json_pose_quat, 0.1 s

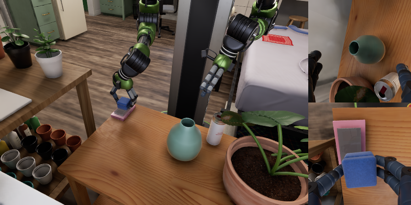R 331 -215 700, 0 0 -100, -4 100 0, 45, tips 0 -30 145, 12 31 147, -12 31 147. L 327 126 867, 66 -25 -71, -75 -9 -66, 126, tips 0 75 145, 12 -74 147, -12 -74 147. Camera 959 180 1265, -74 -29 -61, -39 92 4
{"right": {"position": [0.331, -0.215, 0.700], "rotation": [0.002, -0.020, 1.000, 0.000], "gripper": 0.045, "thumb": [0.000, -0.030, 0.145], "index": [0.012, 0.031, 0.147], "middle": [-0.012, 0.031, 0.147]}, "left": {"position": [0.327, 0.126, 0.867], "rotation": [0.156, -0.652, 0.655, -0.349], "gripper": 0.126, "thumb": [0.000, 0.075, 0.145], "index": [0.012, -0.074, 0.147], "middle": [-0.012, -0.074, 0.147]}}

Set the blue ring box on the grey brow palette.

{"right": {"position": [0.311, -0.232, 0.687], "rotation": [0.002, 0.017, 1.000, -0.001], "gripper": 0.030, "thumb": [0.000, -0.016, 0.141], "index": [0.012, 0.018, 0.144], "middle": [-0.012, 0.018, 0.144]}}
